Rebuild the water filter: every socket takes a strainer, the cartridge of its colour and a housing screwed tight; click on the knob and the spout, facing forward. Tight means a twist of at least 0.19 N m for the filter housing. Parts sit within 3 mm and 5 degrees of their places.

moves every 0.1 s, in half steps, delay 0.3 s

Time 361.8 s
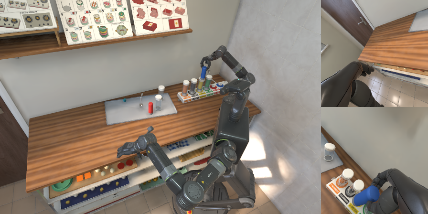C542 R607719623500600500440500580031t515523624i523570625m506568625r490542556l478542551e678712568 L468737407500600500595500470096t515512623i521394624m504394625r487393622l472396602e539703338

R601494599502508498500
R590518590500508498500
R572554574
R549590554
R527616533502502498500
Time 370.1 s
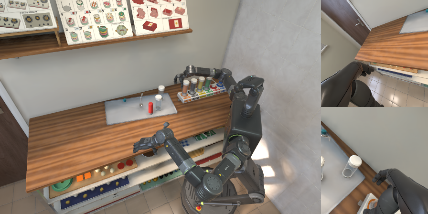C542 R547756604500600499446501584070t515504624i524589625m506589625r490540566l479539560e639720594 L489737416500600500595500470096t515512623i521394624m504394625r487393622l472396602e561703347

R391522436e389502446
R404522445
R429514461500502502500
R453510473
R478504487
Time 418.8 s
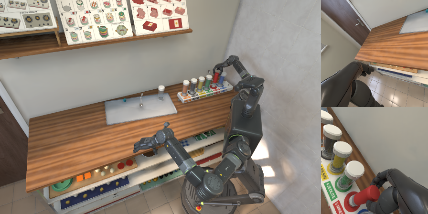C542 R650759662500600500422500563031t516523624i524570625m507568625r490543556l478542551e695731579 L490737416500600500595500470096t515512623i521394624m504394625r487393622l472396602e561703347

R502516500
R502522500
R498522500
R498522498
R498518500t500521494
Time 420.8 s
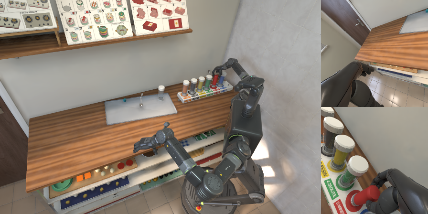C542 R650766662500600500421500562032t516523624i524571625m506568625r490543556l478542551e696732578 L490737416500600500595500470096t515512623i521394624m504394625r487393622l472396602e561703347

R498494498500494500500t500498500i500503500m500503500
R497472497t499492500i500508500m500510500r500498504l501498502
R493448496t499487500i500513500m500514500l500499502
R475420492t499486500i500514500m500515500r500498507l500498505
R453408483500502498500i500508500l500500504
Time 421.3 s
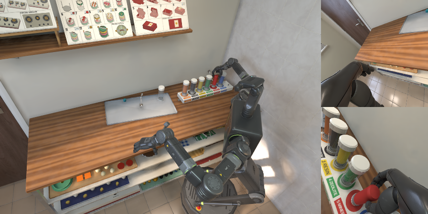C542 R650766662500600500418500557039t516520624i524575625m506572625r490543556l478542551e695732579 L490737416500600500595500470096t515512623i521394624m504394625r487393622l472396602e561703347

R414420472500506498500r500500504l500500502e478484516
R386446462500510500500r500500502l500500502e478488516
R364470457500512500500r500500502e474488517
R365488455500512500500r500500502e469486520
R361494454500512500500l501500501
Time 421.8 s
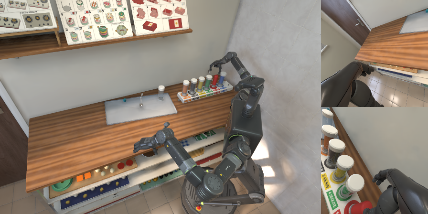C542 R638748658500600500419500559070t515504624i524589625m506589625r490540564l478540556e692728582 L490737416500600500595500470096t515512623i521394624m504394625r487393622l472396602e561703347

R361496452500512500500l501500501
R359498452500512500500
R363498453500512502500l500499501
R363498453500512502500
R365498455500514502500
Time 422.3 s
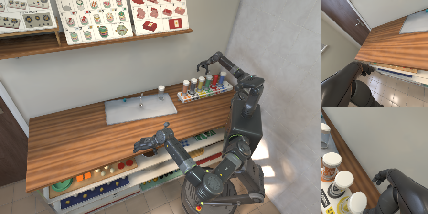C542 R605746647501600500426500567070t515504624i524589625m506589625r490540566l479540559e683723587 L490737416500600500595500470096t515512623i521394624m504394625r487393622l472396602e561703347

R361498454500512500500
R361500454500512500500
R363506453500512500500
R365512453502512500500e385474499
R369520454502512500500e381478492
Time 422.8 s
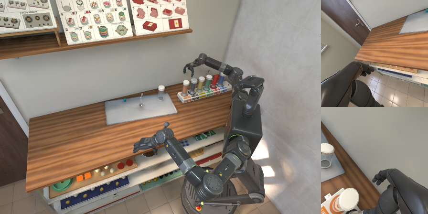C542 R571746635501600500433501575070t515504624i524589625m506589625r490540566l478539559e663715593 L490737416500600500595500470096t515512623i521394624m504394625r487393622l472396602e561703347

R367526453502512502500e375480482
R368532456500512502500
R372534457500512500500
R386542460502510500500
R409550467502508500500
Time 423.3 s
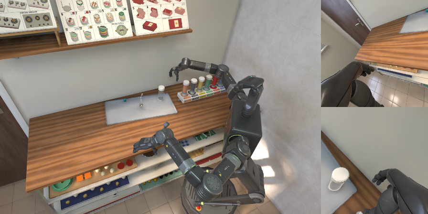C542 R537751624500600500442501581070t515504624i524589625m506589625r490540566l478539559e633710592 L489737416500600500595500470096t515512623i521394624m504394625r487393622l472396602e561703347

R441548479502506502500
R466538488
R487522495
hold
R502498500500502500500
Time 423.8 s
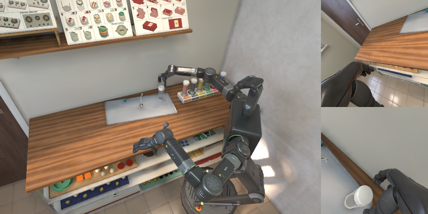C542 R514763616501600500448500585070t515504624i524589625m506589625r490540566l478539559e606712582 L489738416500600500595500470096t515512623i521394624m504394625r487393622l472396602e561703347

hold
hold
hold
hold
R504498501
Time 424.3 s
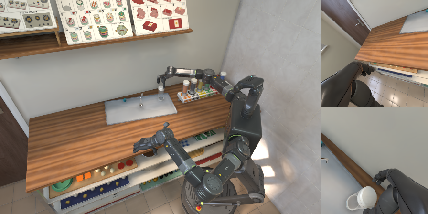C542 R513765615500600500449500586070t515504624i524589625m506589625r490540566l478539559e604714581 L489737416500600500595500470096t515512623i521394624m504394625r487393622l472396602e561703347

R506498501
R506496501
hold
hold
R502498498
hold
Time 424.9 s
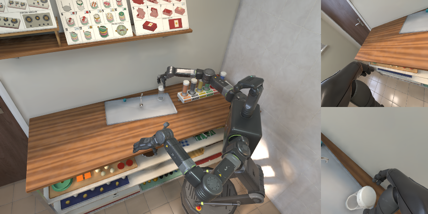C542 R513765616500600500449500586070t515504624i524589625m506589625r490540566l478539559e604714581 L489737416500600500595500470096t515512623i521394624m504394625r487393622l472396602e561703347

R502504498
R502518500
R502532500
R502536502
R502528500
R502514500
hold
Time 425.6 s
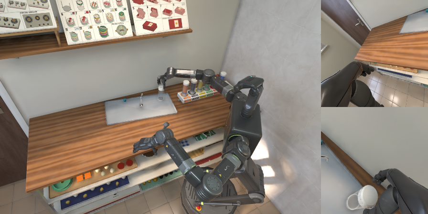C542 R513768616500600500449500586070t515504624i524589625m506589625r490540566l478539559e604715581 L489737416500600500595500470096t515512623i521394624m504394625r487393622l472396602e561703347

hold
hold
Rt500505500i500496500m500496500
Ri500495500m500495500
Rt500505500i500495500m500495500
Rt500505500i500495500m500495500
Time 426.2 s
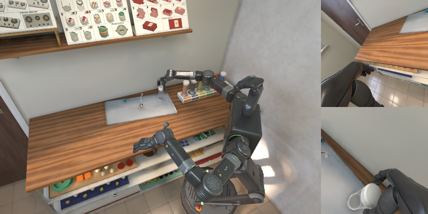C542 R513772616500600500449500586070t515504624i524589625m506589625r490540566l478539559e604717581 L489737416500600500595500470096t515512623i521394624m504394625r487393622l472396602e561703347

Ri500495500m500495500
Rt500504500i500495500m500495500
Rt500499500i500495500m500495500
Rt500503500i500499500m500498500
Rt500515498i499495499m500495498r500500498l501501499
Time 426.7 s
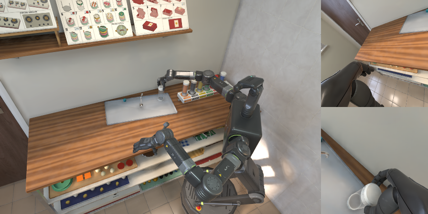C542 R513772616500600500449500586055t515511624i524581625m506581626r490540566l478539559e604717581 L489737416500600500595500470096t515512623i521394624m504394625r487393622l472396602e561703347

Rt501527496i499490499m500490497r500500497l501501497
R504490499t502530494i499486498m499487496r500500497e502490500
R508470500500498500500r500500497l501500498e507482504
R514442503t502530494i498484497m500484496r500500497l500500498e519472506
R524414503500496502500m500484496r500500497l500500498e526464514
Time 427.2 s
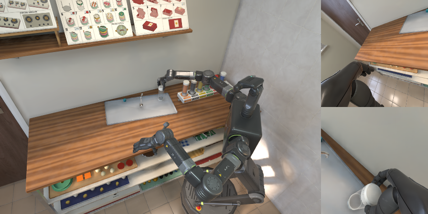C542 R513772616500600500449500586051t515513624i524579625m506579625r490540564l479540558e604717581 L489737416500600500595500470096t515512623i521394624m504394625r487393622l472396602e561703347

R536392506500494500500r500500497l500500498e535456516
R547382509500490500500e547458519
R553374512500490500500t503530493r500501497l500501498e545456516
R557374513500490500500e546456513
R555378510500490500500
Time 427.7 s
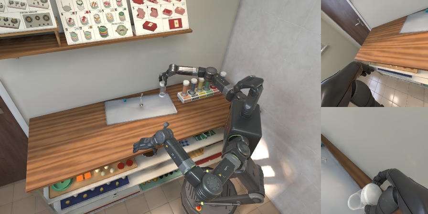C542 R517758617500600500446500584050t515513624i524578625m506578625r490540560l479540554e609710584 L489737416500600500595500470096t515512623i521394624m504394625r487393622l472396602e561703347

R551390510500490500500r500501499l500501498
R541410507500492498500
R532432505498494498500
R520456502t502530493r499501499
R510478500500498500500
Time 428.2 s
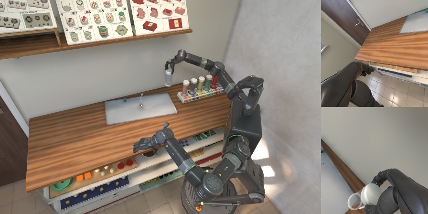C542 R529730620500600500440499580050t516514624i524578625m506578625r490541557l478541552e621700587 L490737416500600500595500470096t515512623i521394624m504394625r487393622l472396602e561703347

hold
hold
hold
B498497492
B493493476
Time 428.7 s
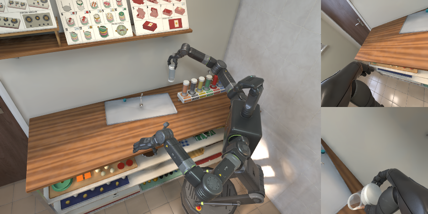C542 R534718621500600500437500577050t516514624i524578625m506578625r490542556l478542551e622697587 L489737416500600500595500470096t515512623i521394624m504394625r487393622l472396602e561703347

B488488458
B484484445
B483482440
B483483443
B487486454
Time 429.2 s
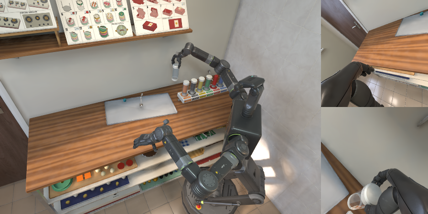C542 R547718628501600500442500581050t516514624i524578625m506578625r490543556l478542551e634697589 L489738426501600500593499464096t515512623i521394624m504394625r487393622l472396602e557704354

B492491470
B496496485
B497496485
B495490471
B491484453
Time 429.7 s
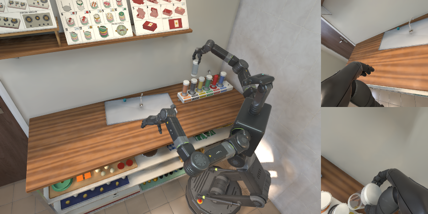C542 R591719647500600500458500591050t515514624i524578625m506578625r490543556l478542551e668697593 L498737459500600499585500447096t515512623i521394624m504394625r487393622l472396602e549703375

B488480442
B487479440
Rt501530493r500501500 B488480445
B491485459
B496493478
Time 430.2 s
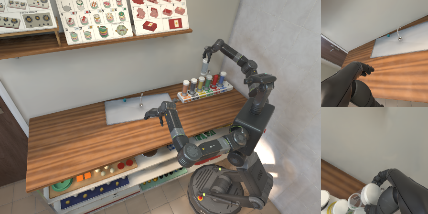C542 R620719656501600500469500595050t516514624i524578625m506578625r490543556l478542551e690697592 L503738481501600500578499437096t515512623i521394624m504394625r487393622l472396602e545703391

hold
hold
hold
hold
hold
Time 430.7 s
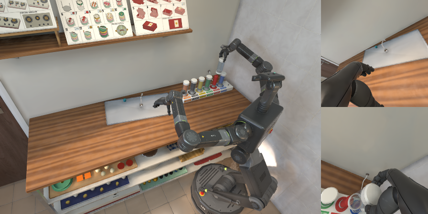C542 R652718661500600500481500598050t515514624i524578625m506579625r490543556l478542551e712697589 L514737503500600500569500428096t515512623i521394624m504394625r487393622l472396602e543704408

hold
hold
R498496498
hold
hold
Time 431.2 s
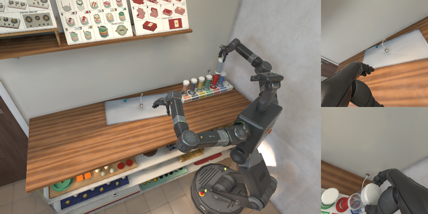C542 R651719661500600500481500598050t515514624i524578625m506579625r490543556l478542551e712697589 L514737503500600500569500428096t515512623i521394624m504394625r487393622l472396602e543703408

R500498498
R498508498
R492518498500498500500
R492524498
R494522499
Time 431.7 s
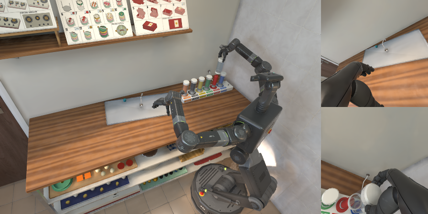C542 R651719661500600500481500598050t515514624i524578625m506579625r490543556l478542551e712697590 L513737503500600500569500428096t515512623i521394624m504394625r487393622l472396602e543703408

R498512498
hold
hold
hold
hold
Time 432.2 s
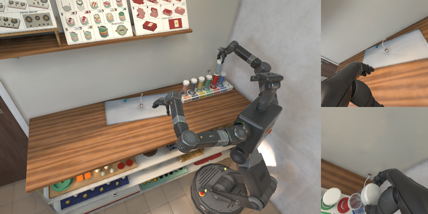C542 R649724662500600500481500598050t515514624i524578625m506579625r490543556l478542551e712700590 L514737503500600500569500428096t515512623i521394624m504394625r487393622l472396602e543703408

hold
R498498498
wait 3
R501506496
R501516496
R500528498500496500500
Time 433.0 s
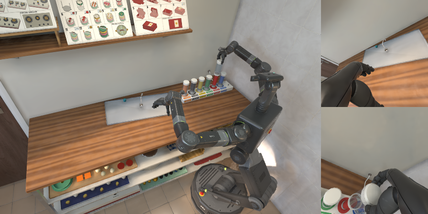C542 R649724662500600500481500598050t515514624i524578625m506579625r490543556l478542551e712700590 L514737503500600500569500428096t515512623i521394624m504394625r487393622l472396602e543703408

R500534498500492500500
R500536498500476500500
R502534498500460500500
R502538498500442502500
R503546497500432502500
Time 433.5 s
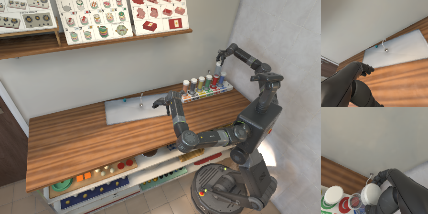C542 R648730661501600500477500597050t515514624i524578625m506579625r490543556l478542551e714702590 L514737503500600500569500428096t515512623i521394624m504394625r487393622l472396602e543703408

R502550498500428502500e515526499
R502550498502426500500
R502550498502426500500
R503550497500428500500
R500548498500430500500
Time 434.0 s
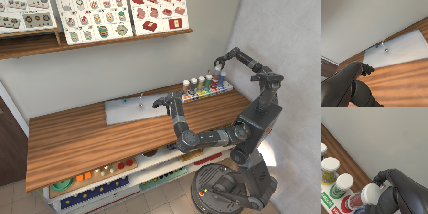C542 R649741661501600499431501572050t515514624i524578625m506579625r490543556l478542551e719709590 L514737503500600500569500428096t515512623i521394624m504394625r487393622l472396602e543703408

R500542498502438500500t503530494m500485497
R501532496502452500500
R503522497500466500500
R501518496500482500500
R501520496
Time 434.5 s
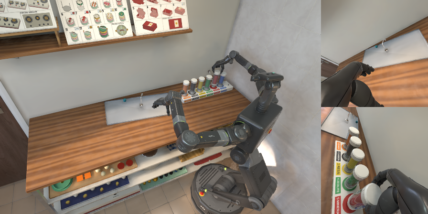C542 R649753661500600500404500527050t515514624i524578625m506579625r490543556l478542551e712715592 L514737503500600500569500428096t515512623i521394624m504394625r487393622l472396602e543703408

R500520498
R502518498500500500500
R500512498
hold
hold
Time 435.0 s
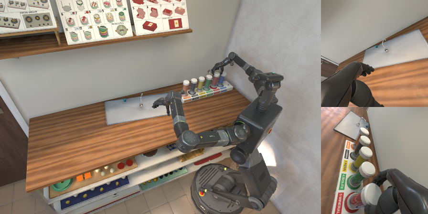C542 R649759661500600500401500512050t515513624i524578625m506578626r490543556l478542551e707718593 L514737503500600500569500428096t515512623i521394624m504394625r487393622l472396602e543703408

R502502498500528498500t502527495i499486498m500487497
R502502498500558498500t502524495i499488498m500488497e570494491
R502504498500580500500t502522496i499489498m500490497
R502504498500588502500t502521497i498490499m499490498
R502502498500592502500t502520497i498491499m499491498
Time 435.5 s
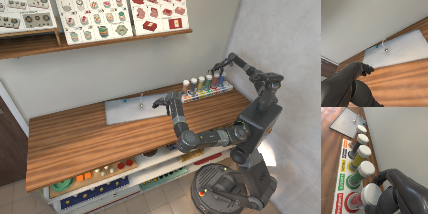C542 R649760661500600500401500517050t515513624i524578625m506578626r490543556l478542551e709719593 L514737503500600500569500428096t515512623i521394624m504394625r487393622l472396602e543703408

R502502498500592500500t502519497
R502502498500592500500m500491498
R500502498500598500500t502518498
R500502498500608500500
R502502498500616498500e425486516
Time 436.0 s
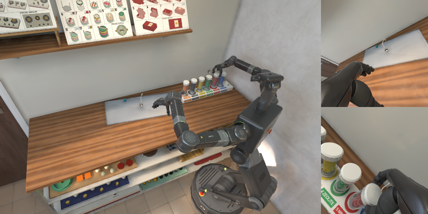C542 R649760661500600500443500582051t515513624i523578625m506579625r490543556l478542551e722716590 L514737502500600500569500428096t515512623i521394624m504394625r487393622l472396602e543703408

R502502498500622498500
R502502498500626498500
R500502498500626498500e364498502
R501502496500614498500
R501502496500596498500t502518498i499491499m500492499
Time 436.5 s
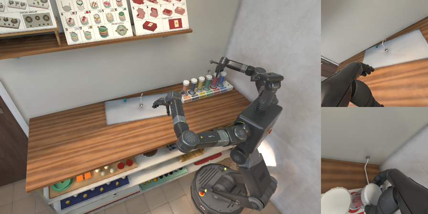C542 R649760662499600500533501594051t515513624i523578625m506579625r490543556l478542551e709713593 L514737503500600500569500428096t515512623i521394624m504394625r487393622l472396602e543703408

R501502496500570500500
R501502496500538500500
hold
hold
hold
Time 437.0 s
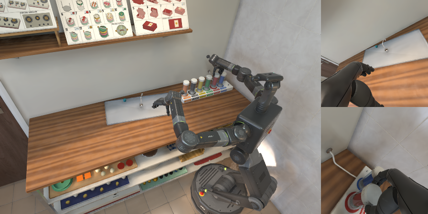C542 R649760661500600500591500542051t515513624i523579625m506579626r490543556l478542551e679714591 L513738503500600500569500428096t515512623i521394624m504394625r487393622l472396602e543704408

R500502498500498500500t501515498i499492499m500492498
R500502498500494500500t500506500i500497500m500497500
R500502498500492500500t500499500i500501500m500501500
R500502498500492500500i500501500m500501500
R502502498500492500500t499498500i500501500m500502500
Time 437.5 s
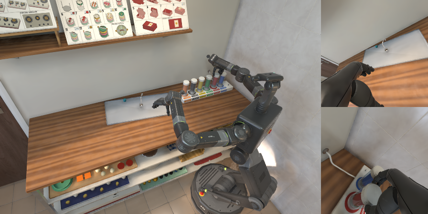C542 R649760661500600500591500540051t515513624i523579625m506579625r490543556l478542551e676714590 L514737502500600500569500428096t515512623i521394624m504394625r487393622l472396602e543704408

R502500498500488500500t499498500i500501500m500502500
R502496498500466500500t500496500i500504500m500505500
R502494500500440500500t500497500i500505500m500504500r500500503l500499501e583486513
R504496501500412502500i500503500r500498506l501498505
R502498498500392502500r500496505l500499504
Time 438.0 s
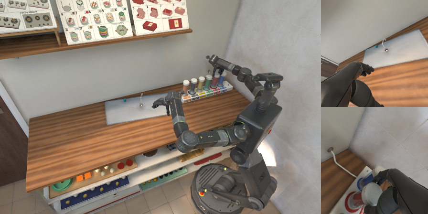C542 R649761661500600500587500549057t515510625i524582625m506582626r490543556l478542551e680714591 L513738503500600500569500428096t515512623i521394624m504394625r487393622l472396602e543704408

R502500498500382502500r500498505l501499506
R500496498500378500500r500499504e613508489
R500496498500380500500r500501503l501499504
R500496498500386502500t500501500r500500502
R500494500500394502500l500500501
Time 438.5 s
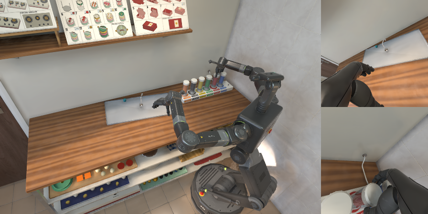C542 R649761661501600499523500597063t515508625i524586625m506586626r490540563l479539557e706713593 L514737502500600500569500428096t515512623i521394624m504394625r487393622l472396602e543703408

R502496500502402502500e524508495
R500496500502408502500
R500496500500410502500
R500498500500410502500
R500496500500412502500
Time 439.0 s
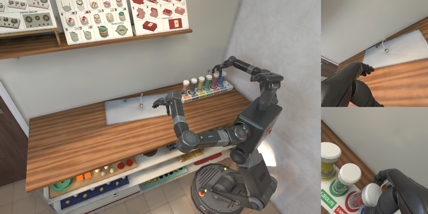C542 R649761661502600500436501577063t515508625i524586625m506586626r490540566l479539560e721716590 L514737503500600500569500428096t515512623i521394624m504394625r487393622l472396602e543704408

R500496500500420500500
R498498498500434500500
R499498496502462500500
hold
hold
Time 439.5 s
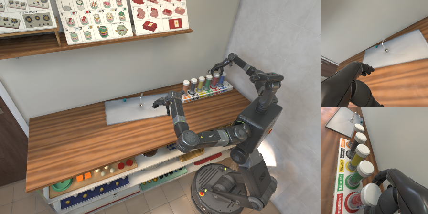C542 R649760662501600500402501521063t515508625i524586625m506586626r490540566l479539560e710719593 L514737503500600500569500428096t515512623i521394624m504394625r487393622l472396602e543703408

hold
Rt500501500i500499500m500498500
Rt500505500i500495500m500495500
Rm500495500
Rt500499500i500495500m500495500
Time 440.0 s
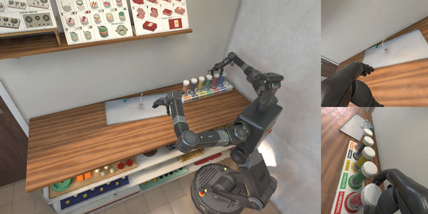C542 R649760661500600501400500505063t515508625i524586625m506586626r490540566l479539560e703718593 L514737502500600500569500428096t515512623i521394624m504394625r487393622l472396602e543703408

Ri500495500m500495500
Ri500495500m500494500
Ri500495500m500499500
Rt500505500i500498500m500498499
Rt500512499i499497499m500495498r500500498l500500498
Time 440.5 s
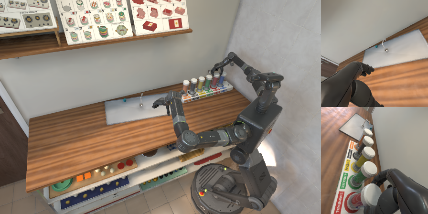C542 R648760661500600501400500505055t515509625i524578626m506579626r490540566l479539560e703718593 L514737503500600500569500428096t515512623i521394624m504394625r487393622l472396602e543703408

Rt501517499i499494499m500492498r500500497l501500497
R502496498500502500500i499493499r500500497
R502496498500524500500t500517498i499490499m500490498r500500497l501501497
R502496498500550500500r500500497e576498491
R502498498500572500500r500500497l500500498
R502498498500584502500r500500497l500500498
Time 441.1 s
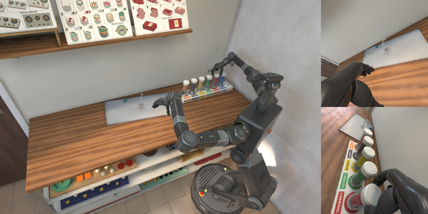C542 R648760661501600500400501505051t515511625i524577625m506577625r490540563l479539557e703718593 L514737503500600500569500428096t515512623i521394624m504394625r487393622l472396602e543703408

R502498498500590502500
R502498498502592500500t502516498r500501497l500501498
R503498497500594500500
R503498497500598500500
R501498496500606500500r500501499l500501499
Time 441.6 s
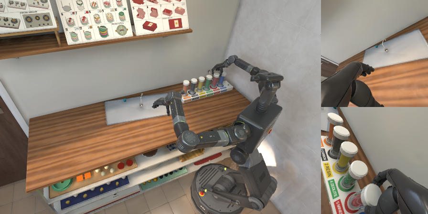C542 R648760662500600500420501559051t514512624i524577626m506577626r490540559l479540553e720717591 L514737503500600500569500428096t515512623i521394624m504394625r487393622l472396602e543703408

R501498496500614498500
R501498496500620498500
R501498496498626498500r499502499
R501498496498626498500e369492507
R501498494498620498500
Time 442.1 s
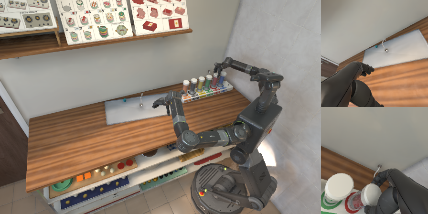C542 R649761662499600500492500600051t515512624i524577626m506578626r490541557l478541551e717714592 L514737503500600500569500428096t515512623i521394624m504394625r487393622l472396602e543703408

R499498494500604498500
R499498494498580498500
R499498494498546500500
hold
hold
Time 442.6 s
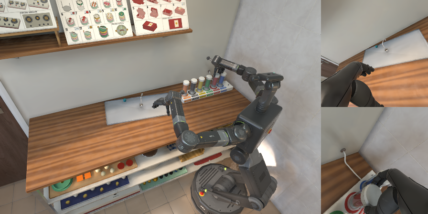C542 R649761662499600500580500560051t515511624i524577626m506577625r490543556l478542551e688714592 L514737503500600500569500428096t515512623i521394624m504394625r487393622l472396602e543703408

R499498496500498500500t501515499i499492499m500491498
R499498496500494500500t500507499i500496499m500496499
R499498496500492500500t499500500i500501500m500501500
R499498496500492500500t499499500
R499496496500492500500t499498500i500501500m500501500
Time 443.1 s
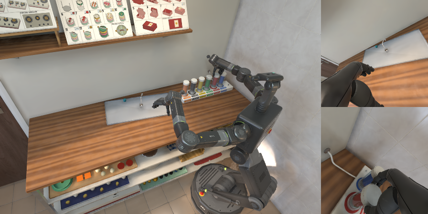C542 R649761662500600500590500543051t515511624i524577626m506577626r489543556l478542551e678714590 L514737503500600500569500428096t515512623i521394624m504394625r487393622l472396602e543703408

R498498498498488500500t500497500i500501500m500501500
R498498498498466500500t500496500i500503500m500503500e543492508
R500498500500440500500t500497500i500507500m500507500r500498504l500499502
R504496499500412502500t499500500m500506499r500499503l501498505
R504498499500394502500t500501500i500503499m500503499r500498506l500499504e622494503
